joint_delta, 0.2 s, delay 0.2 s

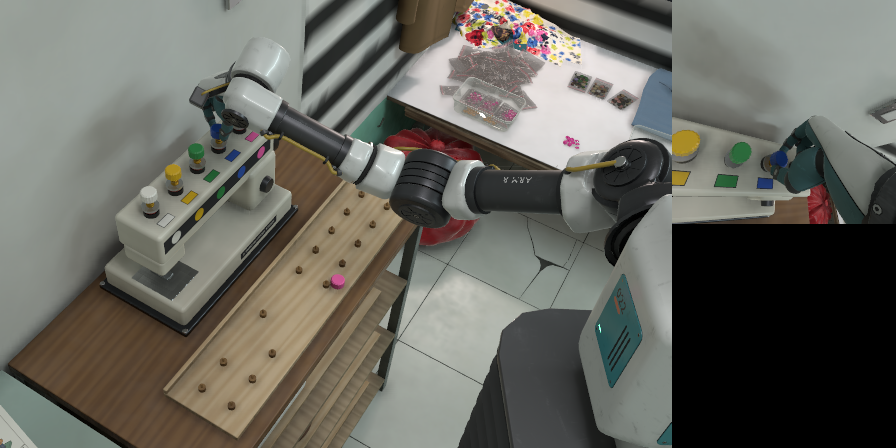R joints 46 29 65 0 -82 35, 578 -550 263, 0 -1 -100, 63 -77 1, 9, tips 17 30 124, 16 63 125, 6 45 63, -10 43 56, -22 41 51. Torso joints 390. Base. Camera 439 495 1207, -5 -66 -75, -100 0 7

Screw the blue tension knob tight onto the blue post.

R504497495495500504499t500498500i499502500m500499500r500499500l501499500 B500500500
